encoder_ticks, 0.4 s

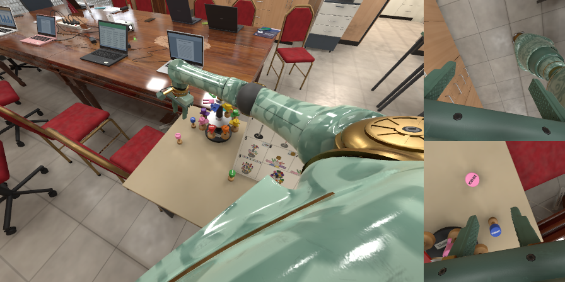R joints 68 24 -57 52 92 -97 124, 626 -242 938, 13 12 -98, 95 27 16, 48. L joints 121 2 56 113 1 135 1, 170 502 1313, 0 0 -100, 0 -100 0, 110. Torso joints 393. Base. Head -37 53. Camera 108 -45 1422, 49 -36 -80, -60 -80 0
2822,2320,1399,2639,3089,939,3461,48,3420,2069,2685,3336,2064,3582,2059,110,393,0,0,2048,1632,2647

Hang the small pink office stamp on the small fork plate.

2798,2235,1337,2613,3064,883,3409,48,3420,2068,2685,3336,2063,3582,2059,110,393,0,0,2048,1633,2647
